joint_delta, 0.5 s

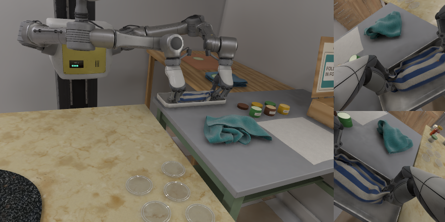R joints 106 4 -76 69 88 -83 95, 585 275 828, -37 12 -92, 92 -8 -38, 0, tips 17 40 135, 25 53 135, 6 53 134, -11 52 132. L joints 94 89 -93 99 105 -67 23, 604 477 828, -38 -5 -92, -92 9 38, 0, tips 16 -38 135, 26 -52 135, 7 -56 137, -11 -51 132. Torso joints 466. Base. Camera 1417 -285 1245, -76 48 -44, 48 87 13

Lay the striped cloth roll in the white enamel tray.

R512520459611413517605500t502521492i497487495m500496498 L474575505604428621543500t503476491i496512496m499508496r500499500
